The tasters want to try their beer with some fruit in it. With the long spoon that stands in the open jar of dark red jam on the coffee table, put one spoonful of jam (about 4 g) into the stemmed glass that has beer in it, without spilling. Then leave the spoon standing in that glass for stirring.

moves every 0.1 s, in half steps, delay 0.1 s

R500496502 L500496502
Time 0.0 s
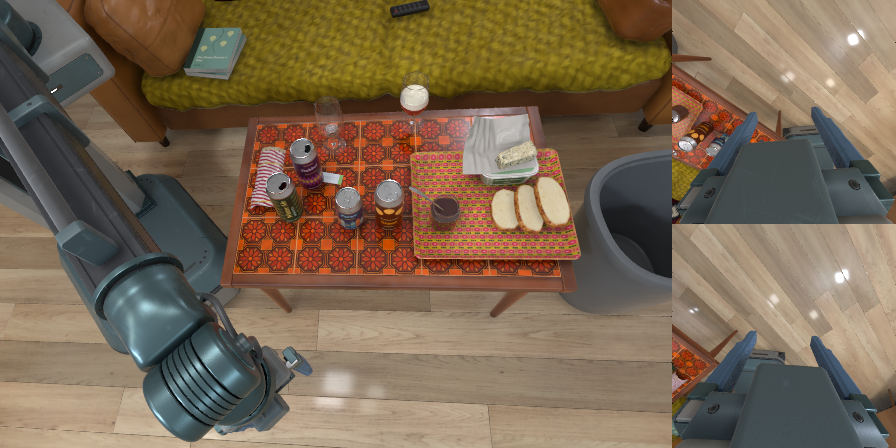C564 R404641196499600499426499433080e388578216 L468641255500600500427500432080e450578274

L506496515499498496500
L517496537495492491496
L529494565494486487500
L539492584490484483493
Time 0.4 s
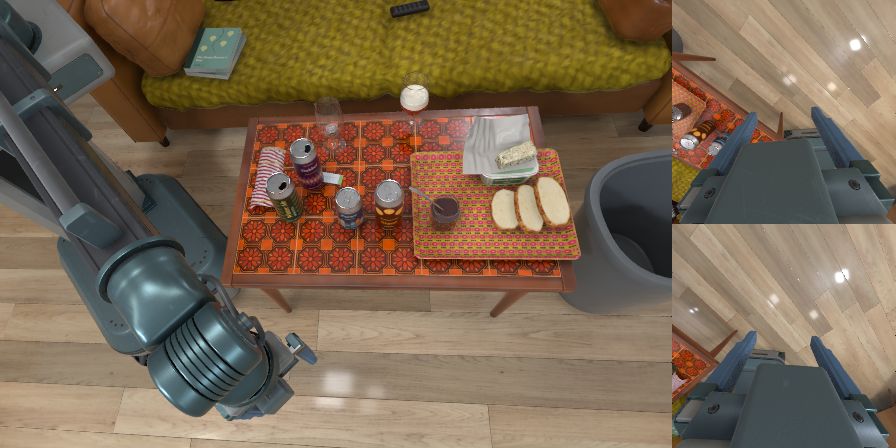C564 R405641196499600500426499433080e388578216 L471641262505600498430502428076e450578282

L544490593491482479500
L545488597491480479497
R498496500 L547486595491480479500
L547484595489480478497
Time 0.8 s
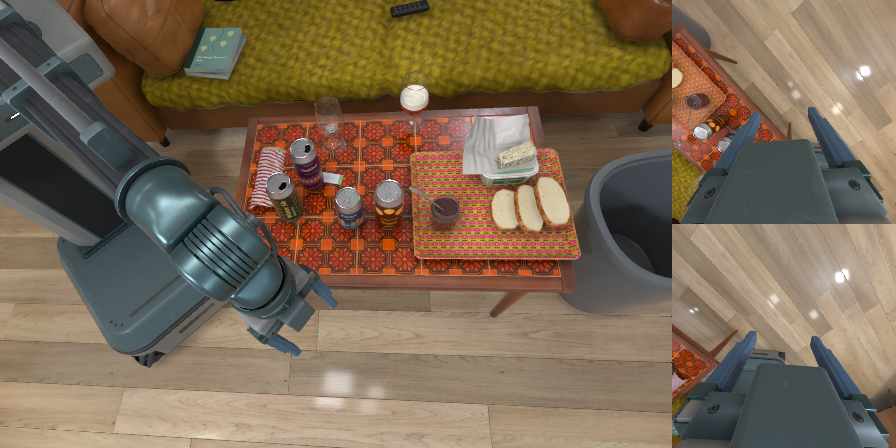C564 R404641196499600500426499433080e388578216 L481640282521598492442506419070e448578303

L545482595491482479500
L545480597491482479500
L545478597491480479500
L545476597491480479495
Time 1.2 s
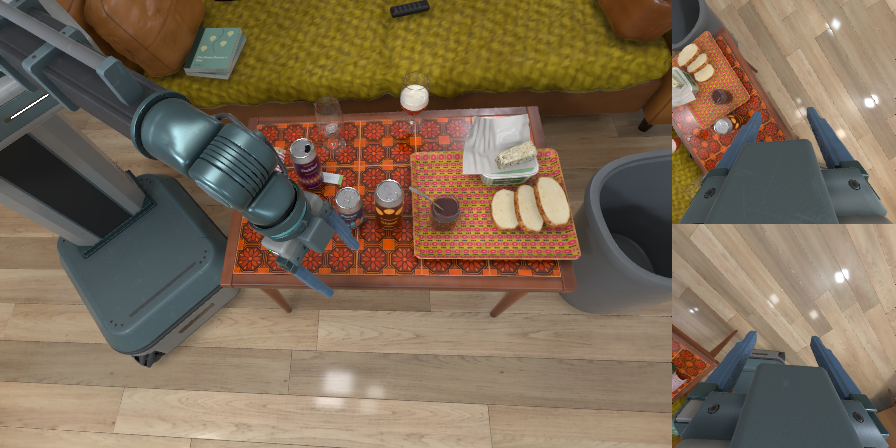C564 R404641196499600500426499433080e388578216 L491636303537592490455508411067e446578323

L545474595491480479500
L547472597491480479497
L545470595491482479500
L545468597491482479497
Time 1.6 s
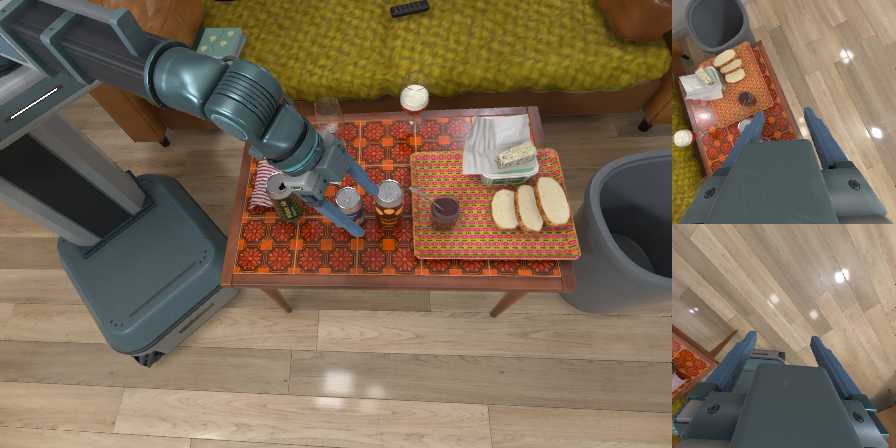C564 R404641196499600500426499433080e388578216 L501632323552585489469507405059e445578340

L545468597491480479500
L545466599491480479497
L543464597491480479500
L543462597491480479500
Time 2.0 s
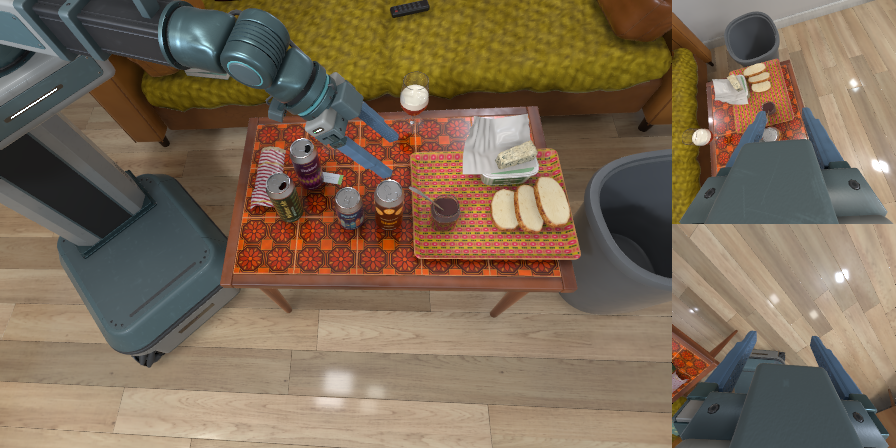C564 R404641196499600500426499433080e388578216 L511626343566575492483504401053e445578356

L537466586491482481500
L527472566494488485500
L517482541497492492500
L506490517499496496500
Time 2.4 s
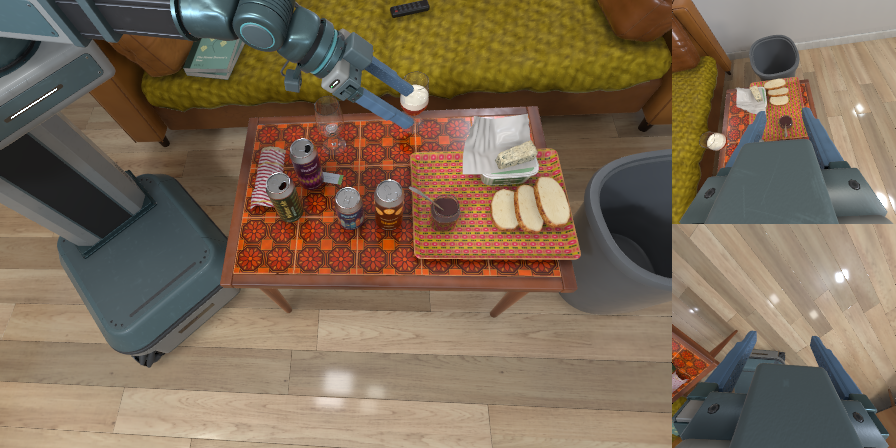C564 R404641196499600499426499433080e388578216 L517621358574567495493500400053e446578366

hold
L498496500
hold
hold
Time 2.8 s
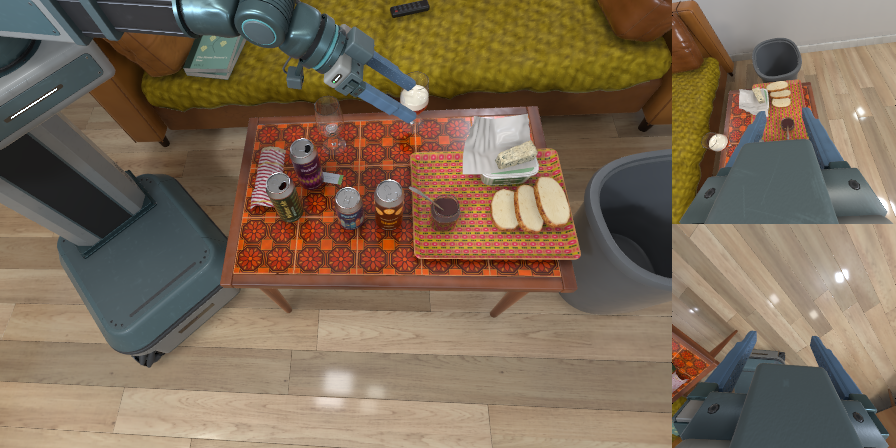C564 R405641196499600499426499433080e388578216 L518620358574567496494500400053e446578367

hold
L496496501
hold
hold
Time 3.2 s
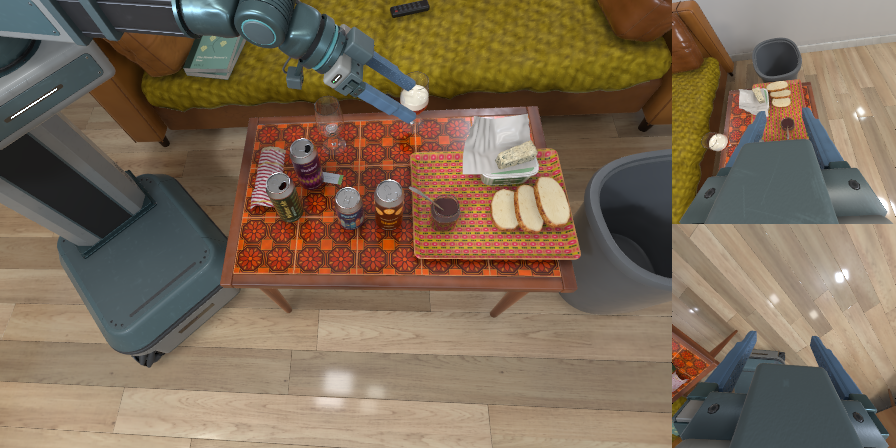C564 R405641196499600499426499433080e388578216 L517620358574567496494500400053e446578367

hold
hold
R498502502 L498502500
R498512502e500514500 L498510500e500514500
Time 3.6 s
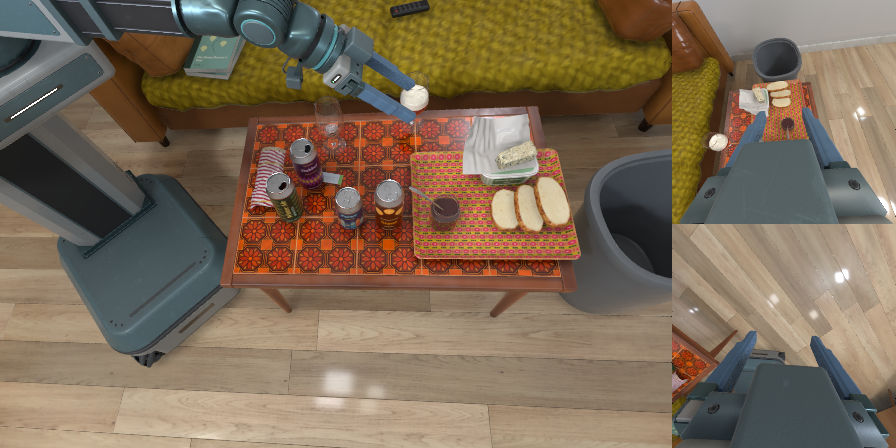C564 R404641196499600499426499433080e388579216 L517621358574567496494500400053e446579367

R500522500e500526500 L500522500e500526500
R500530500e500534500 L500530502e502534500
R498540500e500540500 L498540502e502540500
R498548502e500544500 L498548502e502544500
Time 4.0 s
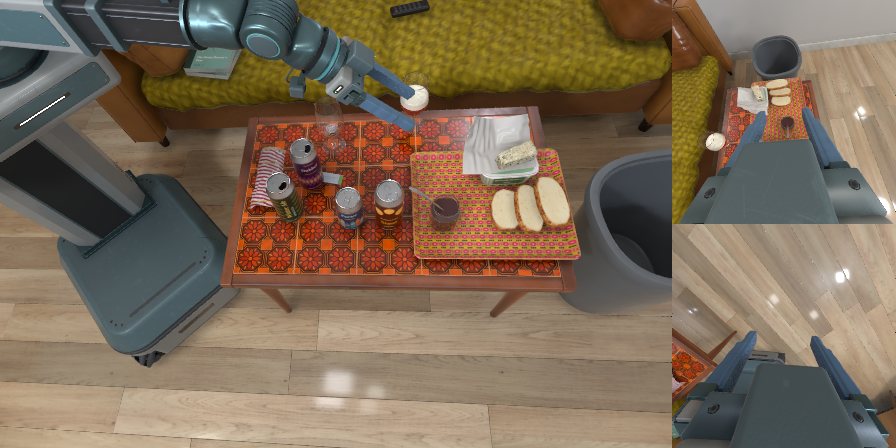C564 R405648196499600499426499433080e388585216 L517628358574567496494500400053e446585367

R498556502e500546500 L498554500e506546499
R500556502e500546500 L498552500e506546499
R498556500e500544500 L498550500e504544499
R498554500e500546500 L498548502e502546500
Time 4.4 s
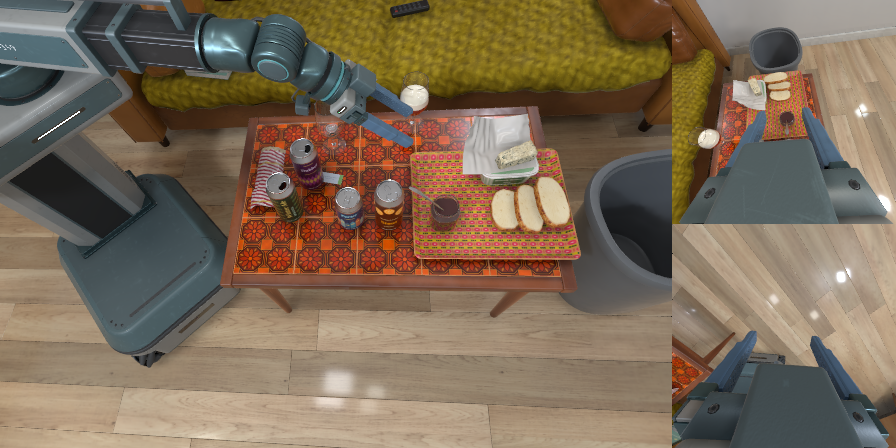C564 R405658196499600499426499433080e388595216 L517638358573568496494500400053e447595366

R498554500e500544500 L500546502e502544500
R500556502e500544500 L498548500e502544500
R500556502e500544500 L498550500e502544498
R498556500e500544500 L498548500e502544500
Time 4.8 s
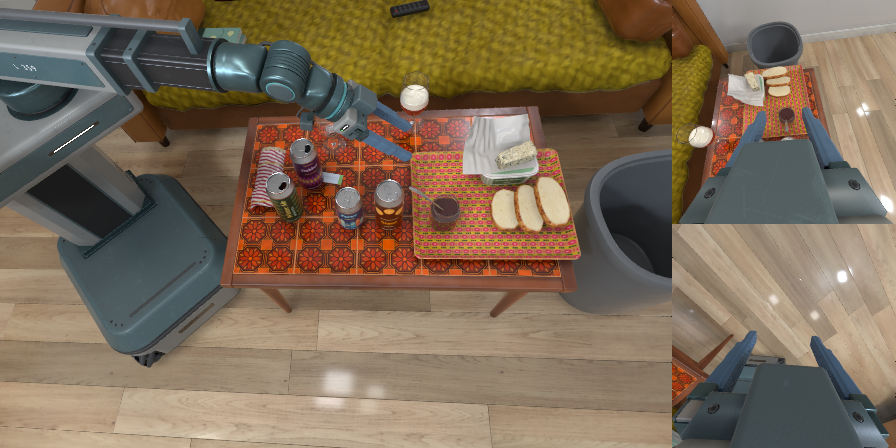C564 R405668196499600499426499433080e388605216 L517648358573568496494500400053e447605366

R498556500e500544500 L500548502e502544500
R498554500e500546500 L498548502e502546500
R500554502e500544500 L498546500e500544500
R498556500e500544500 L498548500e502544500
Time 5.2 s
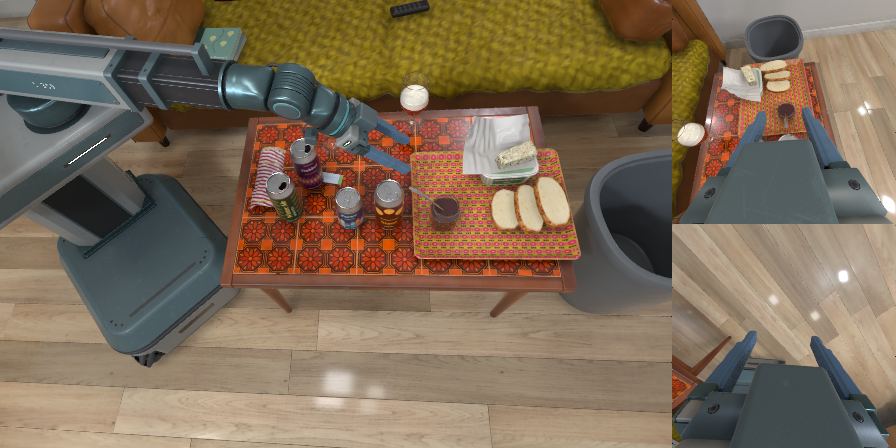C564 R404678196499600499426499433080e388615216 L517658358573568496494500400053e447615366

R498554500e500546500 L500548500e502546500
R498554500e500544500 L500548502e502544500
R500556502e500544500 L498548502e502544500
R500554502e500544500 L498546502e500544500
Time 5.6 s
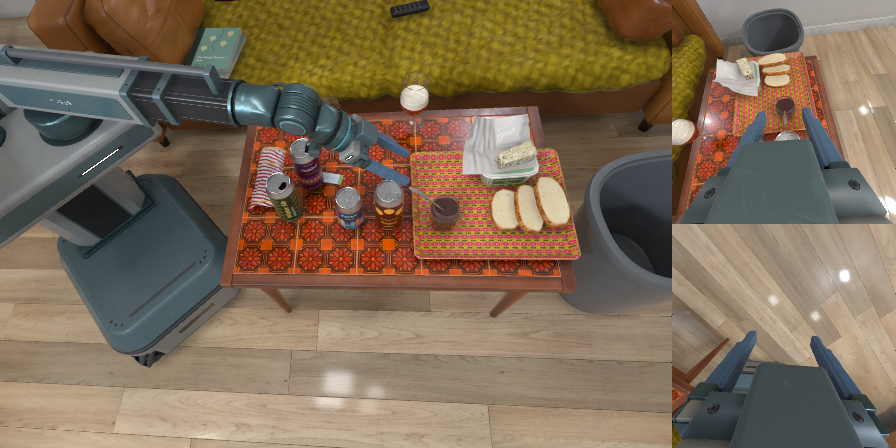C564 R404688196499600499426499433080e388625216 L517668358573568496494500400053e447625367

R500554500e500546500 L498548500e500546500
R498554500e500544500 L498548500e502544498
R498550500e500546500 L498544500e500546500
R498542502e500544500 L498536500e496544499
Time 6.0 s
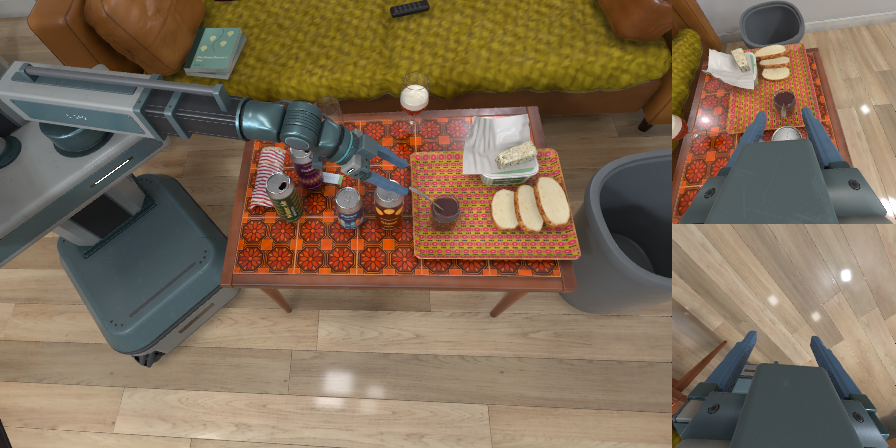C564 R404698196499600499426499433080e388635216 L517678358573568496494500400053e446635367

R498530500e500534500 L500526500e496534499
R500516500e500518500 L500512502e500518500
hold
hold
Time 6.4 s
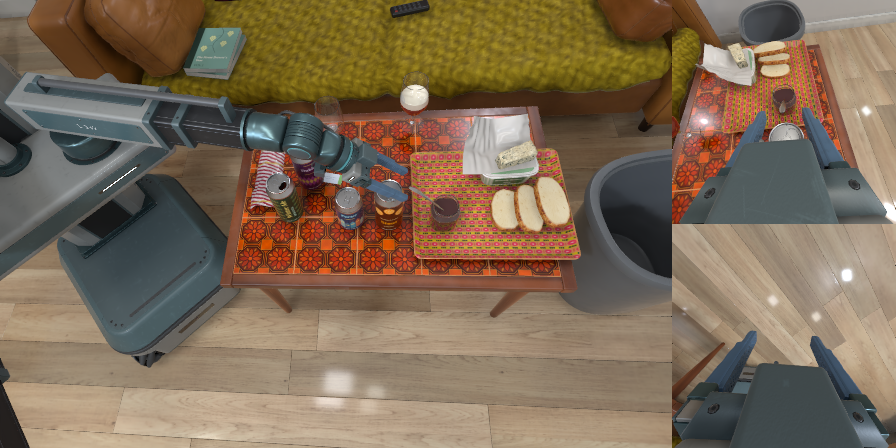C564 R405703196499600499426499433080e388640216 L517682358575567496494500400053e446640367

L500498500500500502494
L504506499501500506500
L512516500500500512485
L520524501500500516500
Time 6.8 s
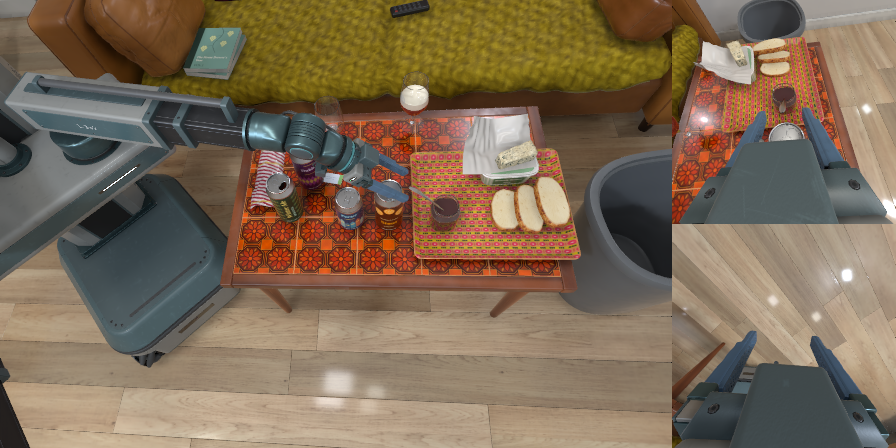C564 R405703196499600499426499433080e388640216 L519684358571570496494500400053e449640366

L524530501501500522476
L524530501503500525500
L524528501501500522473
L518520500500502518500
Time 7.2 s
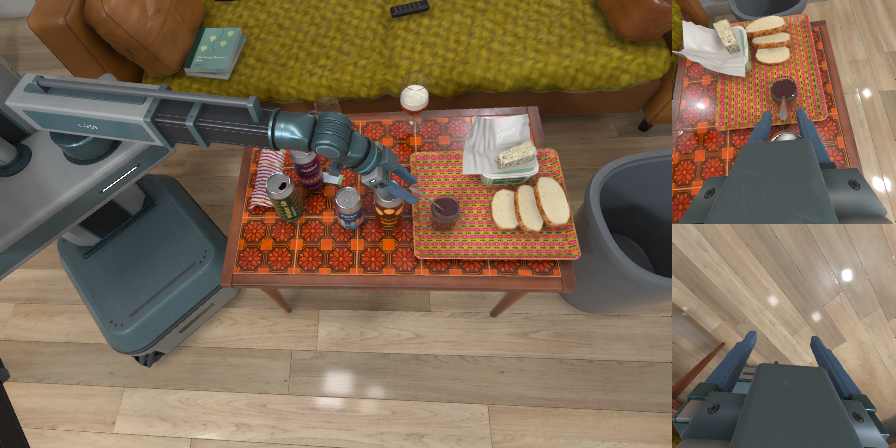C564 R405703196499600499426499433080e388640216 L524691358559580496494500400024e462640366

L512512500500500512476
L506504501501500506500
L502500500
L502500502500500502500
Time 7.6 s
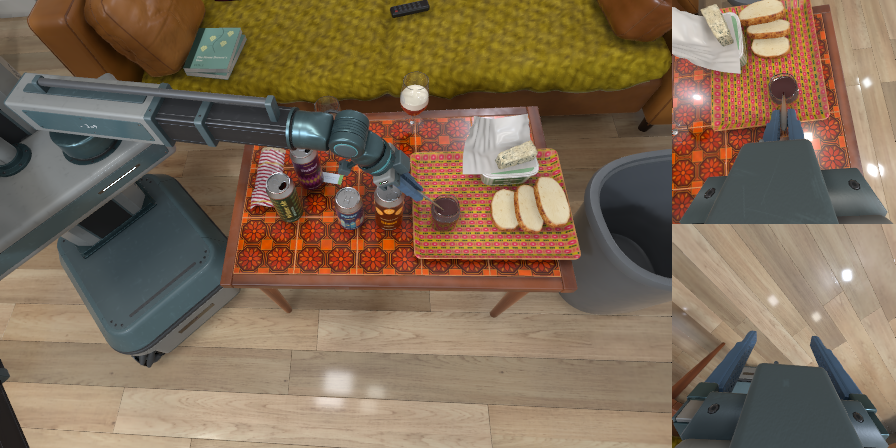C564 R404703196499600499426499433080e388640216 L526693358554584496493500400010e467640365

hold
hold
hold
hold
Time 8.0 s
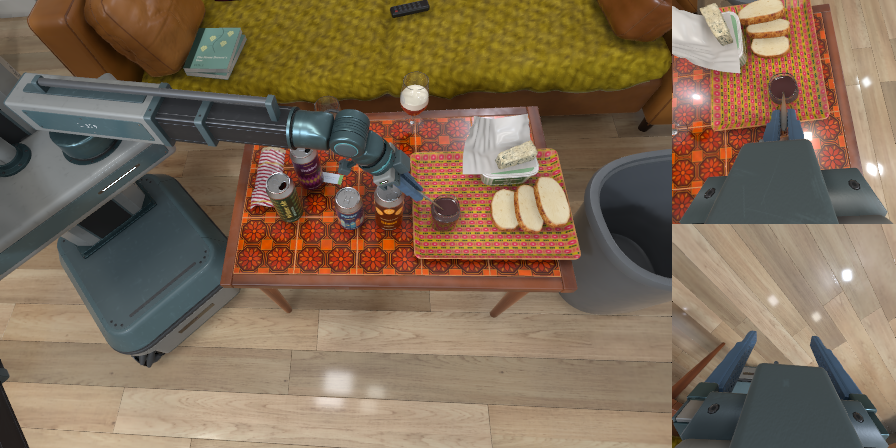C564 R404703196499600500426499433080e388640216 L526693358554584496493500400010e467640366

hold
L498496502500500498500
L492490503501500494500
L484482502500500488500
